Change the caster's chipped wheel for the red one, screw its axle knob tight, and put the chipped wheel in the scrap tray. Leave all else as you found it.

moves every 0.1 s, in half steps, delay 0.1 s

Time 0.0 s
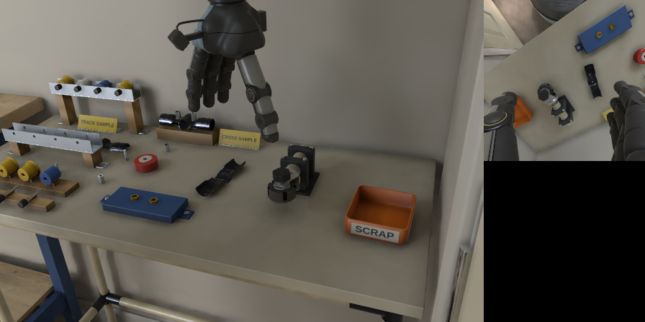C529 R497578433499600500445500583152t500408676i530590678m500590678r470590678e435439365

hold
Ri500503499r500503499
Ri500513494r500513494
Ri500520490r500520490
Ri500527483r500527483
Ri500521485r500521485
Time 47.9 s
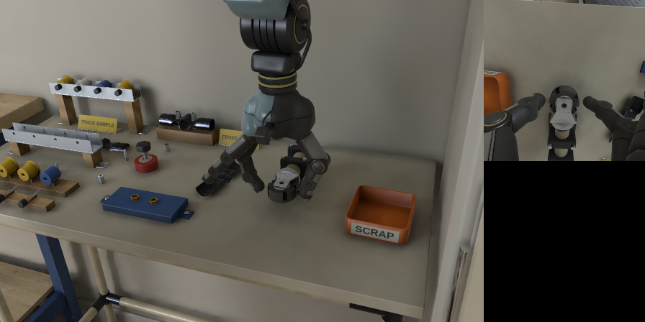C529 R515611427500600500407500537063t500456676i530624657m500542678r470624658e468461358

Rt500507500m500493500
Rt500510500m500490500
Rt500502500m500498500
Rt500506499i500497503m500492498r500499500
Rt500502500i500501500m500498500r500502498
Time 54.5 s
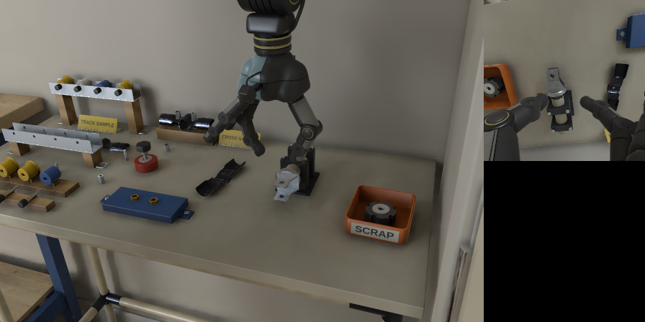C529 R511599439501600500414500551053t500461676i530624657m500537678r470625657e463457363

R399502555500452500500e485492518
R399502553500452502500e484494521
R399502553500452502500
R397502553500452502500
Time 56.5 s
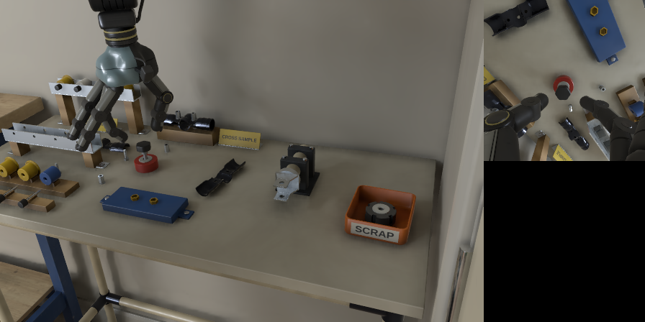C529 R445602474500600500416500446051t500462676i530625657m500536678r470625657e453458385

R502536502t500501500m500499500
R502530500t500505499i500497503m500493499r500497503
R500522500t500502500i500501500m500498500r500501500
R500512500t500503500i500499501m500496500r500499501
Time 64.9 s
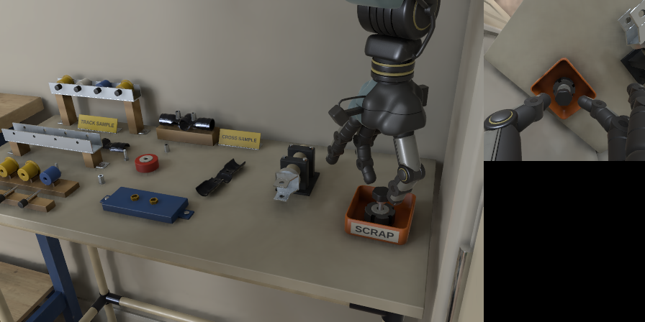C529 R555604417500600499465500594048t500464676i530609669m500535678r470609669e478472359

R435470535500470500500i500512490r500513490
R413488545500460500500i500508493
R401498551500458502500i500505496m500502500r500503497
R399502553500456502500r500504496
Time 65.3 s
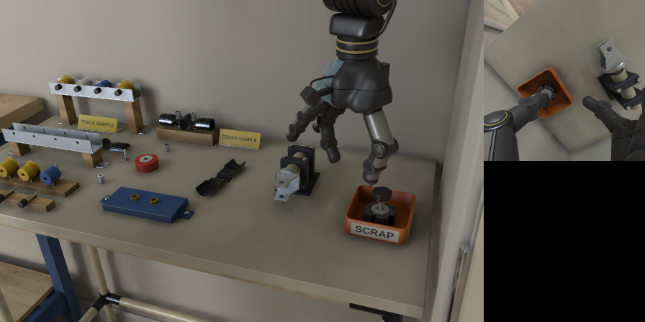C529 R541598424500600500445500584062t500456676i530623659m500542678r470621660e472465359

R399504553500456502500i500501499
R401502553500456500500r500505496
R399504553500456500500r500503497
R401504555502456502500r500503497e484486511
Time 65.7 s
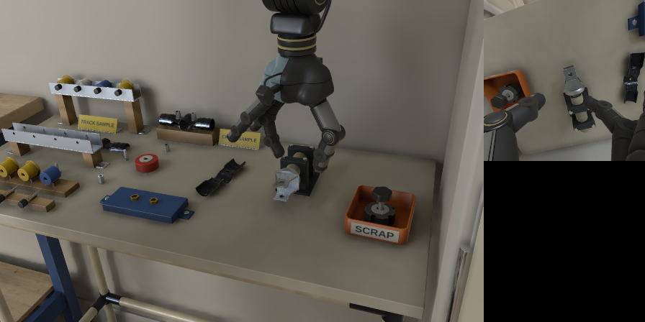C529 R520599435500600499422501562063t500456676i530624657m500542678r470623658e466459362

R399504551500456502500r500501499e486490512
R401504551500456502500
R399504555500456502500
R401502555502456502500
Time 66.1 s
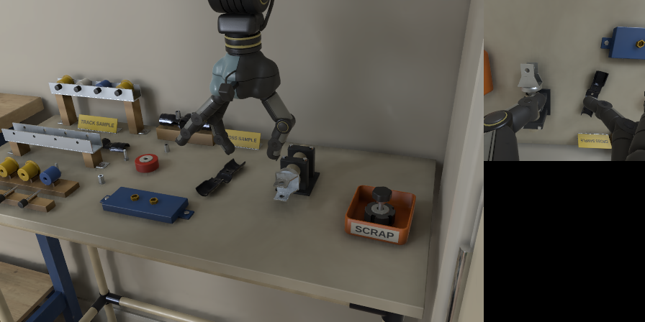C529 R499600446500600499406500534063t500456676i530624657m500542678r470625657e462457365

R401502553502456500500
R399504551500458500500
R399504553500456502500
R399504553500456502500
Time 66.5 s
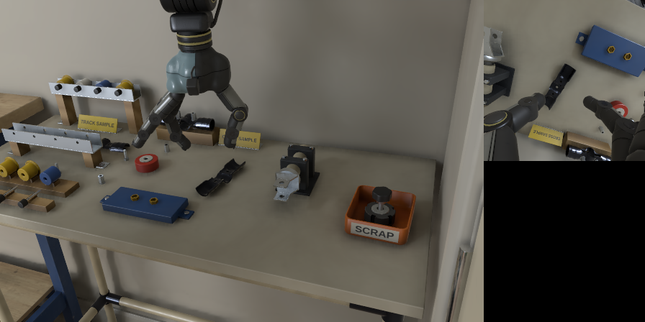C529 R479601456500600499400500504063t500456676i530624657m500542678r470625657e458455371

R401504551500456502500
R397504553500458500500
R403506552502460500500
R415514546502460502500
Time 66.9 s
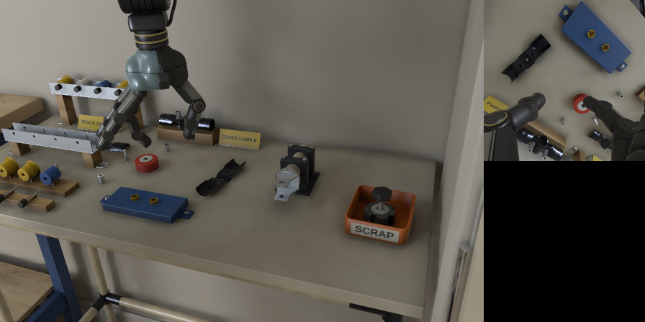C529 R458602467500600499404500473064t500456676i530624657m500542678r470625657e455456379

R430524536500462502500
R455532522500468502500
R477528512502476500500
R494518501502488500500
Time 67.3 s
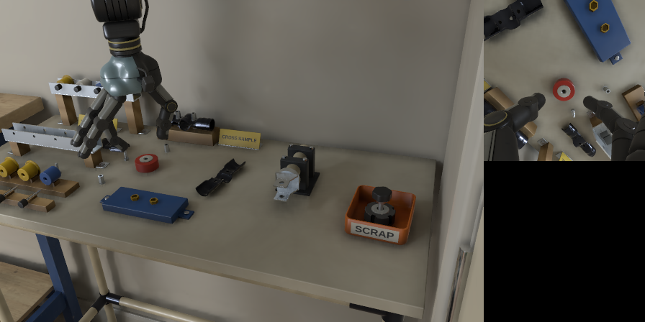C529 R445607474500600499414499449064t500456676i530624657m500542678r470625657e455460387

R500506500
hold
hold
R502518500
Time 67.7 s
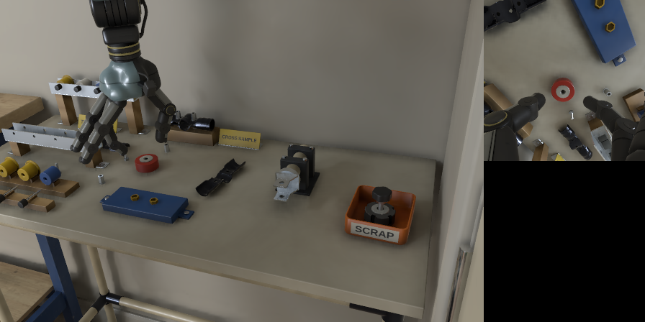C529 R445608474500600500416500446064t500456676i530624657m500542678r470625657e456462388

R502536502
R502546502
R502544500
R502536498
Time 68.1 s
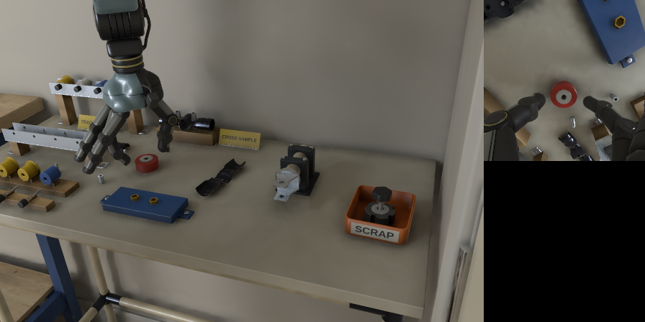C529 R445615474500600500415499447064t500456676i530624657m500542678r470625657e457465392

R502528500
R500514500
hold
hold
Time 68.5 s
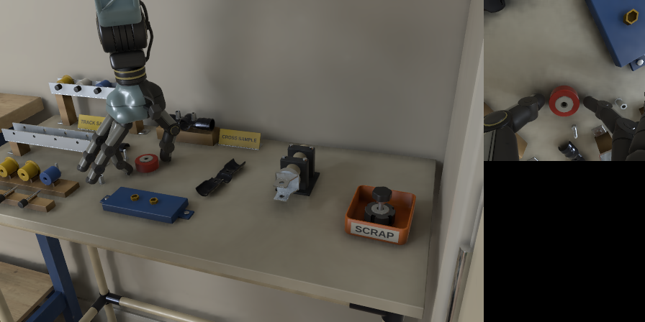C529 R445620474500600500415499447063t500456676i530624657m500542678r470625657e459468395

hold
Rt500504500m500496500
Rt500507500m500493500
Rt500510500m500490500
Rt500511500m500489500
Rt500506499i500499501m500492499r500498502
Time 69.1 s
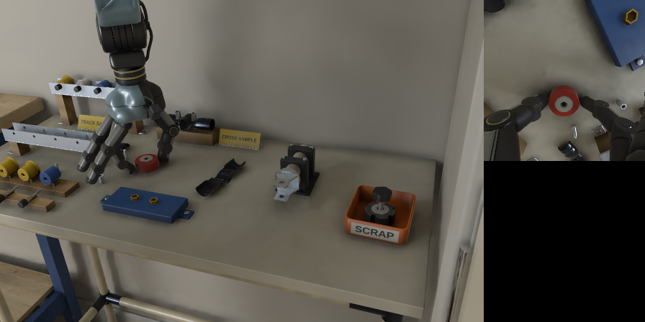C529 R445620474500600500415500447049t500463676i530624657m500535678r470625657e458468395

Rt500512497i500494505m500482495r500494505
Rt500518494i500493506m500471490r500493506
Rt500519494i500492506m500470490r500492506
R500486498t500520494i500492506m500469490r500492506
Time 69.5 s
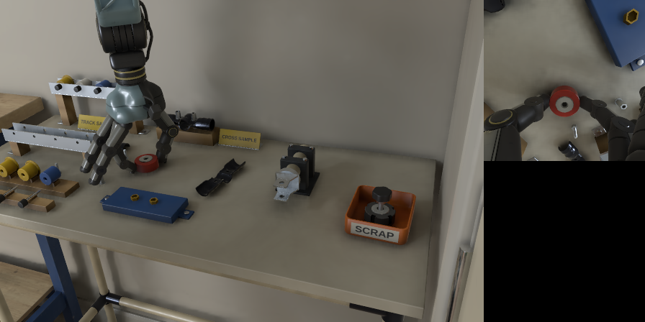C529 R445620474500600500415500447044t500466676i530619662m500533678r470619662e458468395

R502462498i500492506r500492506
R507444493i500492505r500492505
R517438483500504500500i500492505r500492505
R537448464500514500500i500492505r500492505
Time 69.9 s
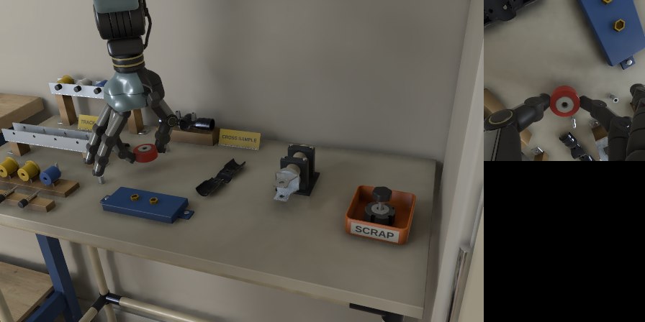C529 R446612473500600500415500447043t500466676i530609669m500533678r470609669e457464391

R559464444500526500500i500492505r500492505
R576482428500534500500i500492504r500492504
R585492422500536500500i500493503
R586496418500536502500i500494503r500496502
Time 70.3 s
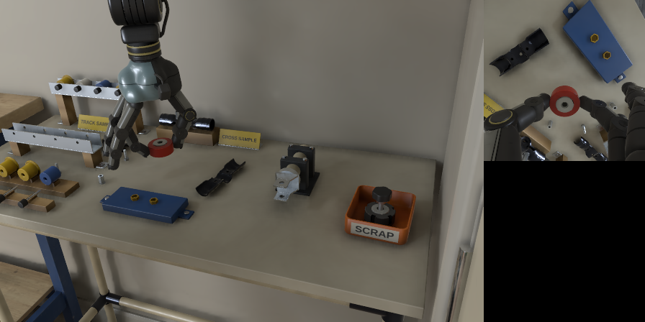C529 R459606462500600501407500464043t500466676i530599674m500533678r470599674e456457379

R588494418500536500500r500496502
R588494418498538500500
R586496420498538500500
R586496420498536500500
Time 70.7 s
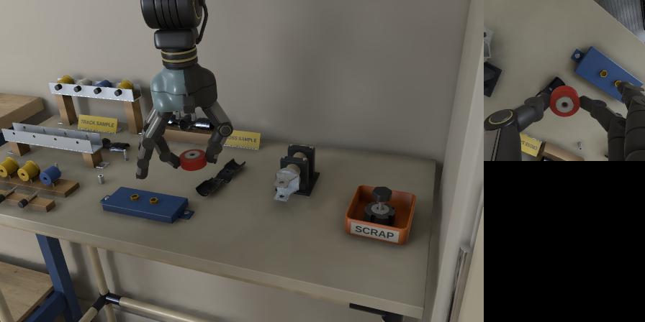C529 R477605445500600500401500490043t500466676i530595676m500533678r470595676e457454367

R586496418500536500500e510496447
R584494418500536500500e510496447
R586494418500536500500e509498453
R583498422498536498500e509500461
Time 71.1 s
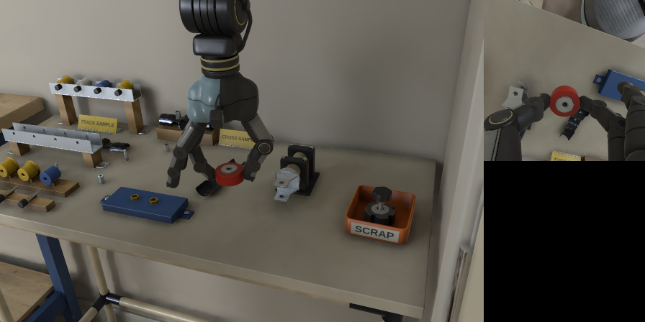C529 R495604428499600501401499516043t500466676i530595677m500533678r470595677e459452356

R578504429498534498500e512506468
R559520444498526500500e518512481
R536540470500514500500e526522501
R519544497
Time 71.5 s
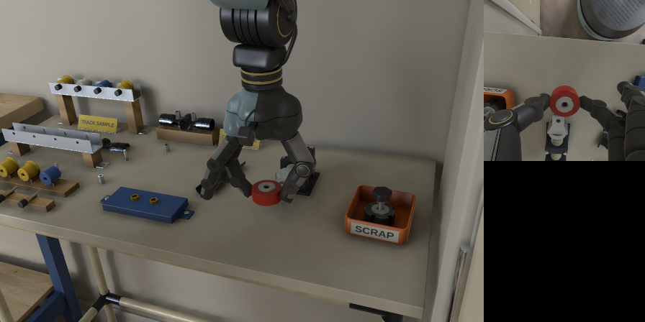C529 R509606415500600500407499536043t500466676i530595677m500533678r470595677e462454349

R511530518
R509512520
R504502513
hold
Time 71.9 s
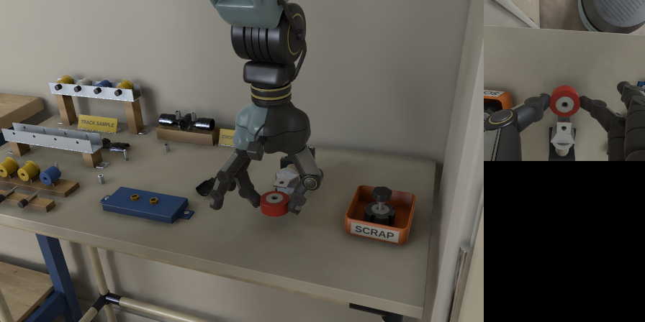C529 R511612418500600500407500537043t500466676i530595677m500533678r470595677e467458352

hold
hold
R499500504500502500500
R499498508
R500498510
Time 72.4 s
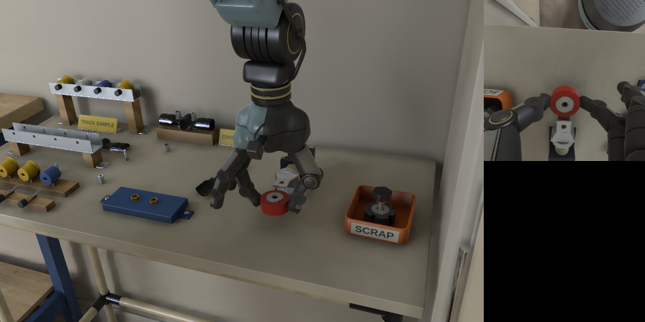C529 R511612418500600500407500538043t500466676i530595677m500533678r470595677e467458352

R503498509
R504500509
R504500509
R503500509
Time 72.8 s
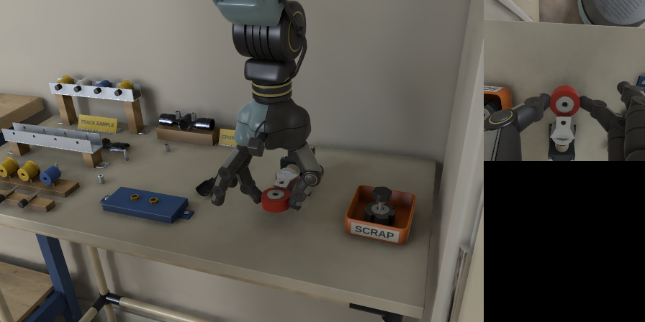C529 R512612420500600500407500538043t500466676i530595677m500533678r470595677e467459353

R503498509
R504498509
R504500509
R504500509
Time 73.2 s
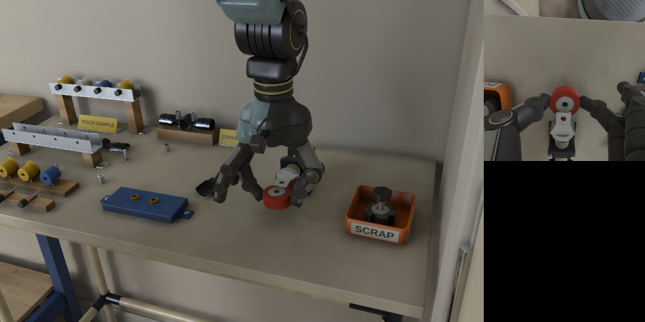C529 R513612422500600500407500538043t500466676i530595677m500533678r470595677e468459354

R504500511
R504498511
R504500511
R504500511
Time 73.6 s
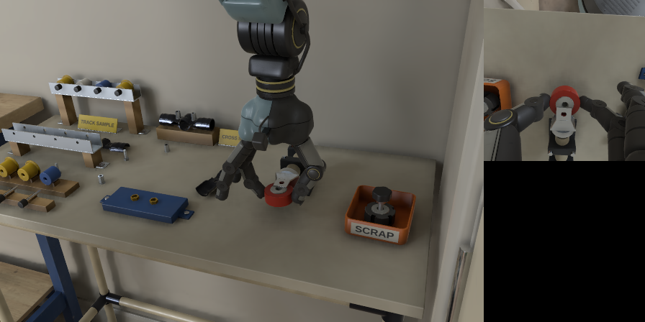C529 R513612424500600500407500538043t500466676i530595677m500533678r470595677e468460356

R504500511
R504500511
R504500511
hold
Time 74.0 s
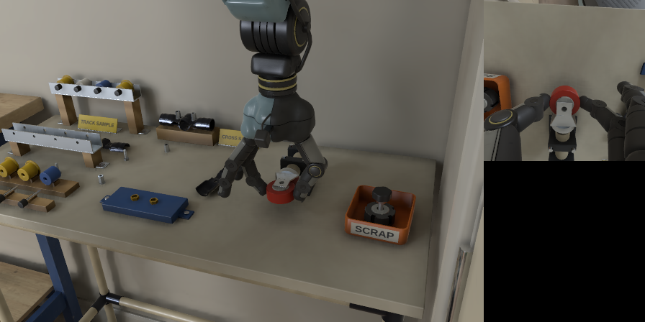C529 R514612426500600500407500538043t500466676i530595677m500533678r470595677e469461357

hold
R500498500
hold
Rt500515496m500476493
Rt500505499m500492498
Rt500499500m500500501
Rm500501500
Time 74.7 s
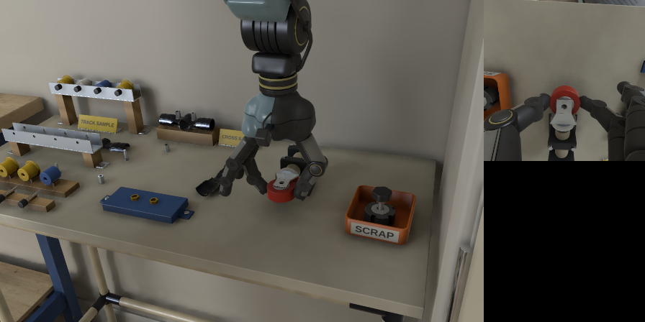C529 R515612427500600500407500538045t500466676i530595677m500534678r470595677e469462357

Rt500499500
Rt500499500m500500499
Rt500497500m500502500
Rt500494500i500510495m500505500r500510495
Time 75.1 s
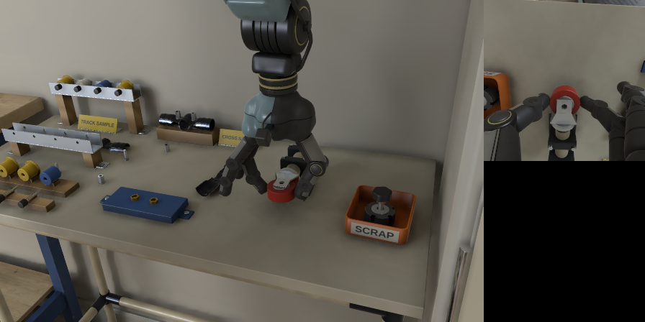C529 R515612427500600500407500538049t500464676i530595677m500536678r470595677e469462357

Ri500517491m500504500r500517491
Rt500497500i500519489m500502500r500521487
R500498500i500515489r500518487
R500480500i500511491r500512490
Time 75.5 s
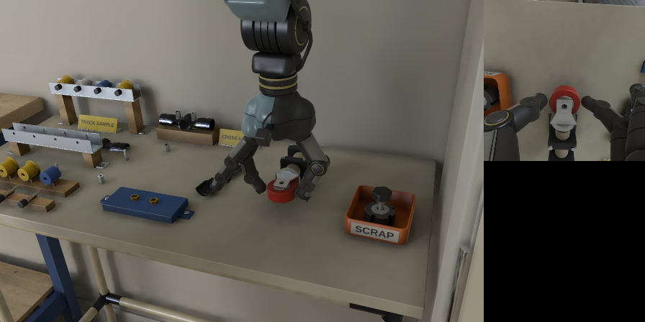C529 R515612427500600500407500538057t500459676i530612667m500539678r470613666e469462357

R500460498i500510492r500508493
R507444497500502500500r500505496
R517444495500508500500
R547458488500526500500i500501499
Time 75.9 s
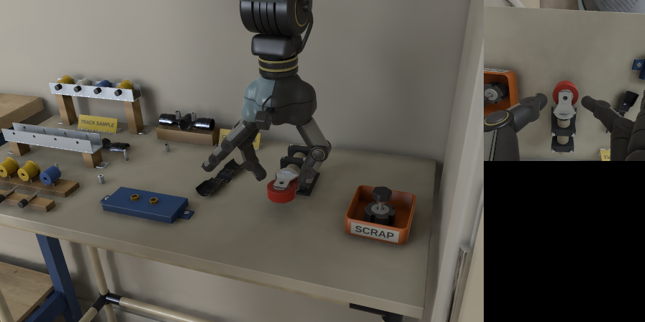C529 R516603427500600500408500539057t500459676i530624657m500539678r470624657e466458355

R571478480500548500500
R592494476500560500500
R596500475500562500500
R598502473500562500500i500502498
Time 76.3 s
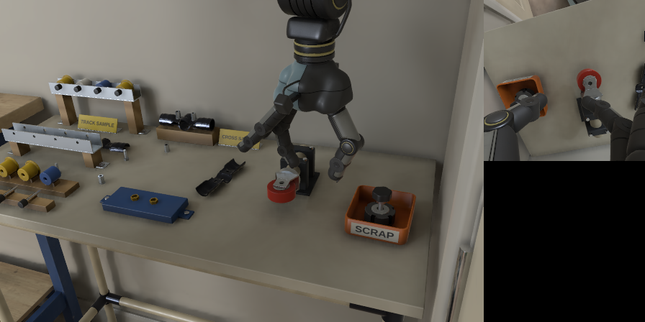C529 R530599423500600500426500567057t500459676i530623659m500539678r470625657e467459355

R596502475500560500500
R585502477500552498500
R569502480500544498500i500503497
R549500487500532498500
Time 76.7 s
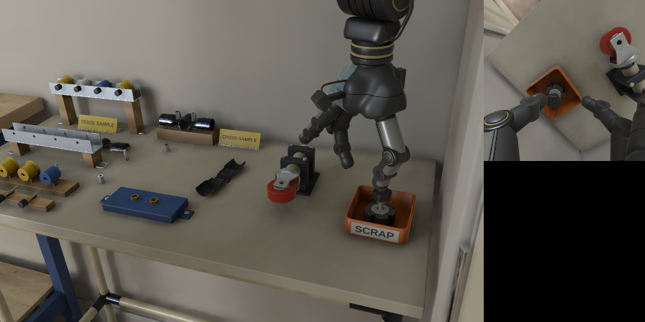C529 R549599418500600500458500591057t500459676i530623659m500539678r470625657e474466357

R534500492500522500500
R517500495
hold
hold
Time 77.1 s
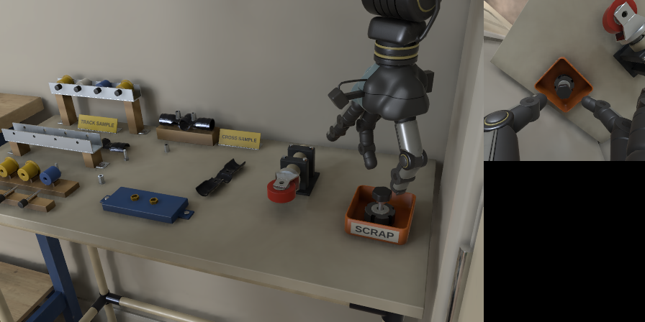C529 R555599417499600500471499596057t500459676i530622659m500539678r470625657e476469358

hold
R500514500t500502500i500502498m500498500
R500530500498500498500t500505500m500495500
R500540500m500495500
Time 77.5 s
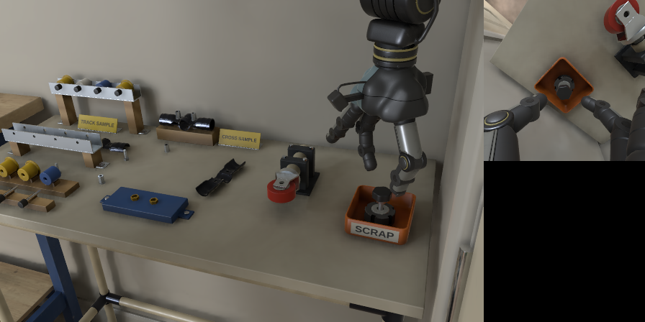C529 R555601416500600500471500596055t500460676i530622659m500538678r470625657e476469358

R500538502t500505500m500495500
R500530500t500502500m500496499
R500524498t500509498i500501499m500487497r500495504
Rt500501500i500503497m500499500r500500499
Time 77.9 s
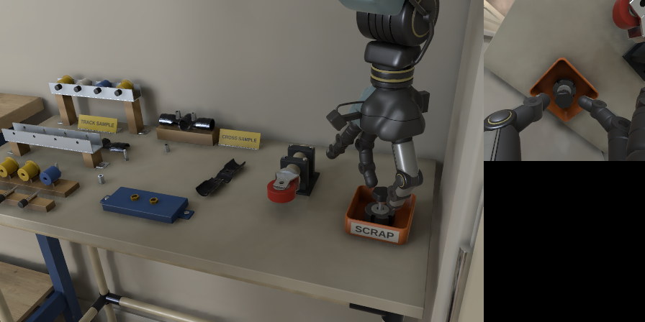C529 R555608417500600500471500596044t500464676i530621660m500532678r470624657e479473360

R500504500t500507499i500502498m500491498r500498502
Rt500498501i500505496m500505502r500503498
R500500500m500504501
Rt500500501m500501501r500501499
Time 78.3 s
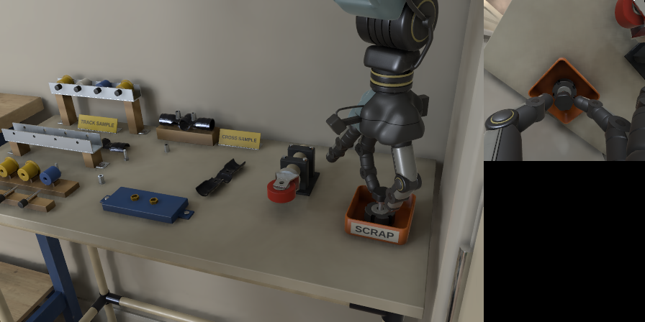C529 R555609417500600500471500596036t500468675i530622659m500528678r470624657e479473360

Rt500505500m500495500
Rm500495500
Rt500505500m500495500
Rt500505500m500495500
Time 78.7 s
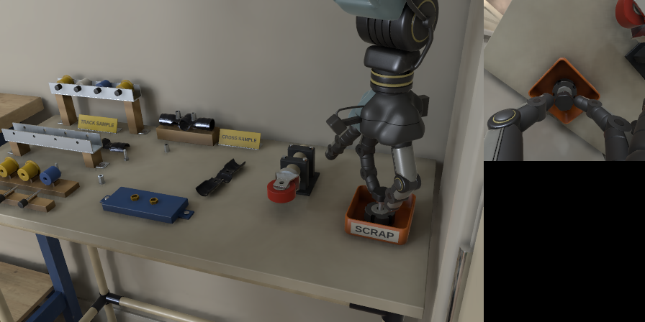C529 R555609416501600500471500596031t500471676i530625657m500525678r470622659e479473360

Rt500505500
Rt500504499i500498502m500493498r500502498
Rt500508497i500494505m500485495r500498502
R500496500t500512495i500493506m500479491r500494505
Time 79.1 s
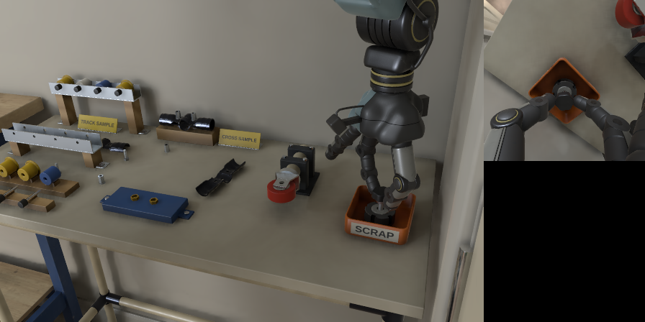C529 R555609416501600500471500596027t500474676i530624657m500524678r470622660e479473360

R500476500i500493506m500480492r500492506
R500452500t500514495i500492506m500479492r500492506
R496434499i500492506r500494504
R491430503500496500500i500492506
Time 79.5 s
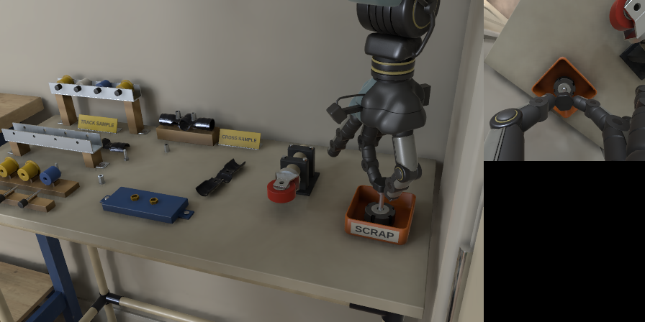C529 R555603416501600500471500596025t500474675i530614666m500523678r470609669e478471359

R481440507500480502500i500492505
R468452510500458502500
R453472514500430500500i500497502r500503498
R440484518500408500500i500495502
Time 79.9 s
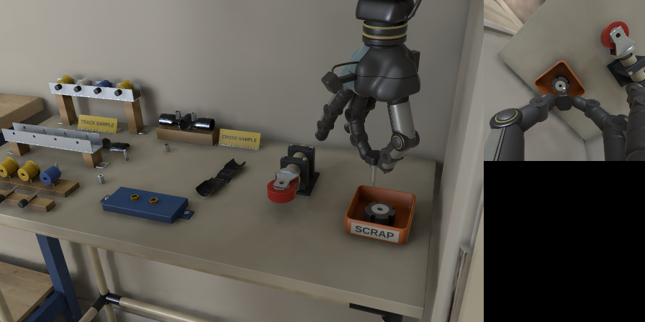C529 R550592418500600500452500588025t500474675i530605671m500523678r470604673e472465357

R429496522500398502500e492486464
R427500523500396502500e495490462
R425502523500394502500i500495502e496492467
R425502523500394500500i500494503e497494471
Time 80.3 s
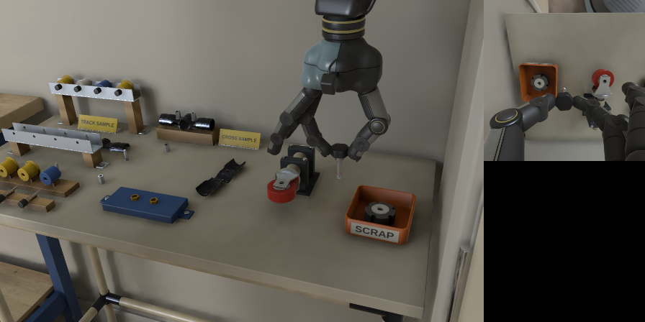C529 R536591422500600500406500533025t500474675i530600674m500523678r470604673e470461350

R425502523500396500500
R427502521500398502500
R433500520500408502500
R442500518500420502500
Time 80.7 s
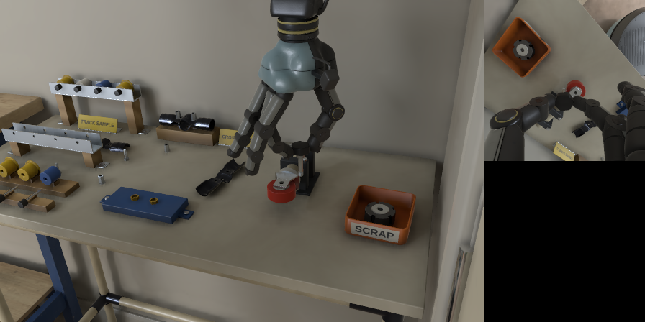C529 R521591427500600500408500460025t500474675i530595676m500523678r470604673e469459344

R457500513500440500500
R472500509500460500500
R487500506500480502500
hold
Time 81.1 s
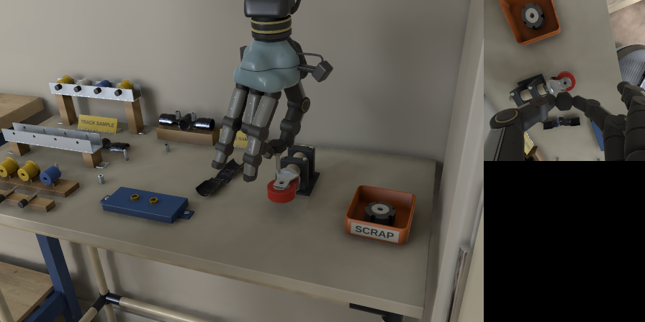C529 R513591429501600500430500428025t500474675i530595676m500523678r470604673e469460341

hold
R500500500
hold
R503502496
R505504493
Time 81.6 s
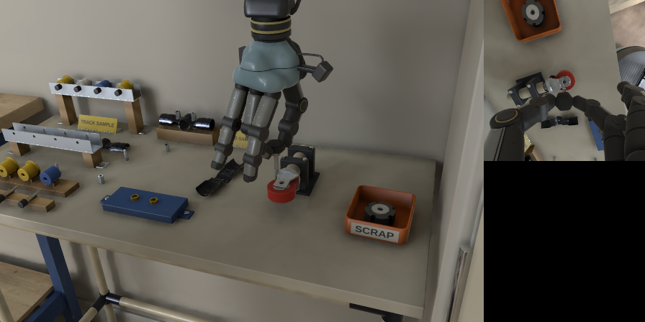C529 R512591429500600500431500428025t500474675i530595676m500523678r470604673e470460341

R508506491
R507506493
R505508495
R505508495
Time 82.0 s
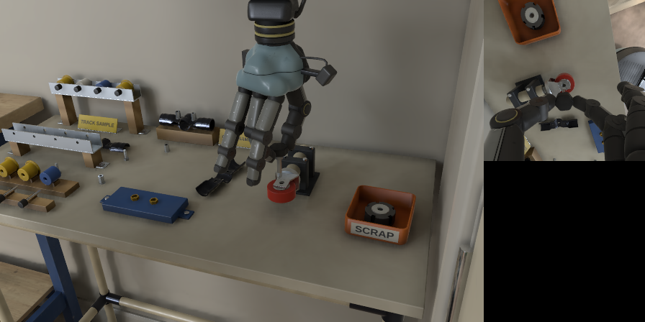C529 R514592428500600500431500428025t500474675i530595676m500523678r470604673e471461340

R503510496
R500510498
R498512500500500498500
R500512500
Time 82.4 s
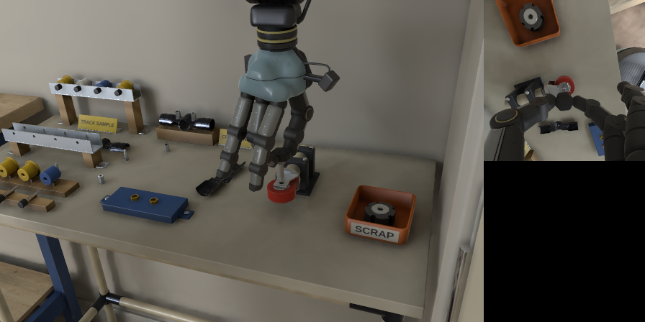C529 R514594427500600500431500428025t500474675i530595676m500523678r470604673e471462340

R500512500
R500510500
R500510500
R500510500
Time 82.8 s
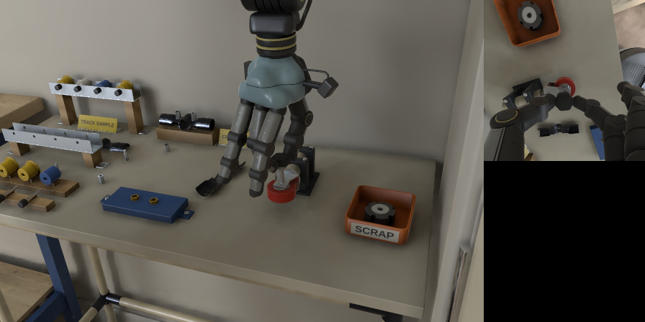C529 R514597427500600500431500428025t500474675i530595676m500523678r470604673e472462341

R500512500
R500512500
R500512500
R500512500
